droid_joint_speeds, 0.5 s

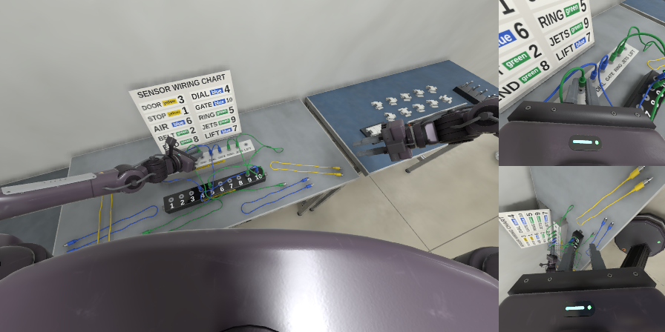R joints 74 91 -81 98 -60 37 -36, 447 -367 250, 22 65 -73, -54 -54 -64, 28. L joints 61 72 -107 110 8 -14 -108, 520 218 116, 71 -40 -58, -49 -87 0, 13. Torso joints 872. Base. Head 0 60. Camera 121 -1 706, 49 0 -87, 0 -100 0

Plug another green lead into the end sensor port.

[0.00, 0.00, 0.00, 0.00, 0.00, 0.00, 0.00, 0.74, -0.03, -0.05, -0.01, -0.06, 0.00, 0.01, -0.01, 1.00, 0.000, 0.000, 0.000, 0.000, 0.00, 0.00]
